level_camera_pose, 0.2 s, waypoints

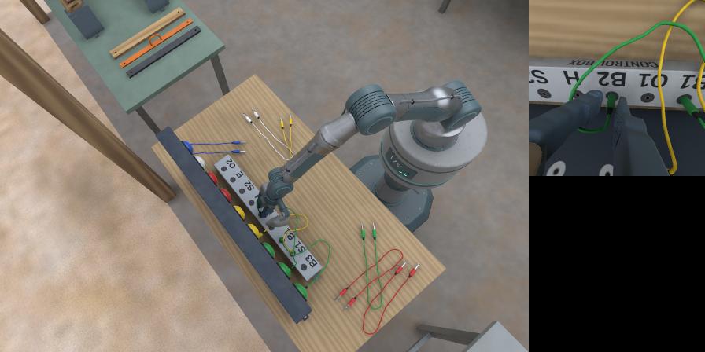R -123 1300 340, -32 93 -19, 39 -6 -92, 23. Base. Camera 1382, -9 93 36, 100 9 0
R469825335468593481539494408023 B500500500

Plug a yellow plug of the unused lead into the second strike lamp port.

R472816338469593480539494408023
